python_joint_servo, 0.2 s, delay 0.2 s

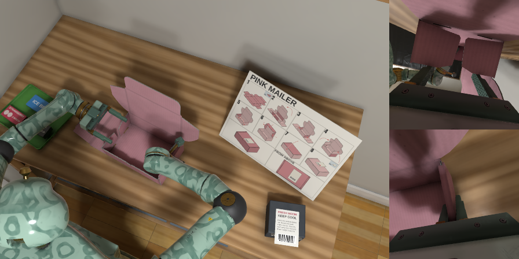R joints 98 27 -107 107 82 -87 120, 528 -98 845, 41 -4 -91, -9 -100 0, 9. L joints 51 40 -43 78 153 -85 120, 528 134 906, -6 -97 -23, 100 -6 1, 89. Torso joints 265. Base. Camera 107 -379 2100, 41 19 -89, 42 -91 0
right.servo_j([1.713, 0.467, -1.876, 1.868, 1.433, -1.522, 2.096])
right.gripper.move(0.009)
left.servo_j([0.896, 0.695, -0.759, 1.365, 2.677, -1.477, 2.087])
left.gripper.move(0.089)
torso.move(0.265)
base.move(0.000, 0.000, 0.000)

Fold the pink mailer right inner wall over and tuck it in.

right.servo_j([1.681, 0.463, -1.887, 1.844, 1.391, -1.501, 2.088])
right.gripper.move(0.008)
left.servo_j([0.898, 0.688, -0.770, 1.348, 2.663, -1.484, 2.088])
left.gripper.move(0.090)
torso.move(0.263)
